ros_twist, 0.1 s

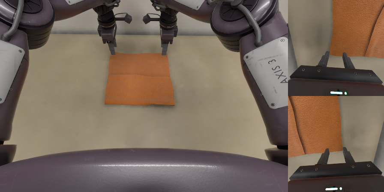R 658 -96 257, 0 0 -100, 100 0 0, 45. L 660 149 258, 0 0 -100, -100 1 0, 44. Base. Head 0 60. Camera 124 0 730, 49 0 -87, 0 -100 0

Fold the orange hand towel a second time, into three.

right_twist: {linear: {x: 0.005, y: 0.001, z: -0.020}, angular: {x: 0.00, y: 0.00, z: 0.00}}
right_gripper: {position: 0.045}
left_twist: {linear: {x: 0.010, y: -0.005, z: -0.034}, angular: {x: 0.00, y: 0.00, z: 0.00}}
left_gripper: {position: 0.044}
cmd_vel: {linear: {x: 0.000, y: 0.000}, angular: {z: 0.00}}
head: {pan: 0.00, tilt: 0.00}
